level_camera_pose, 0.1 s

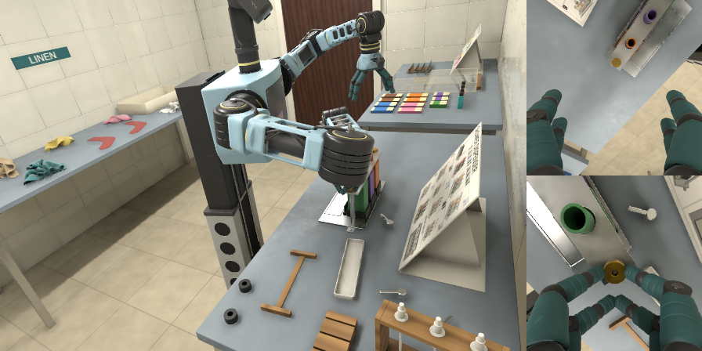R 163 537 874, 8 100 3, 47 -1 -88, 18, tips 19 -16 130, 19 18 130, -19 7 126, -19 -5 126. L 321 339 1152, 0 100 0, -99 0 -11, 112, tips 19 66 131, 19 -67 131, -19 -66 131, -19 66 131. Base. Camera 686, -8 46 89, 99 17 0
R541634468508600503547499412018t500500500i500500500m500500500r500500500 L580585538500600500401500489112t500500500i500500500m500500500r500500500 B500500500

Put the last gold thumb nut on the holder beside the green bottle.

R540635471508600498487499401003t500510496i499479491m500493497r500506497 L580585538500600500401500489111r500499500
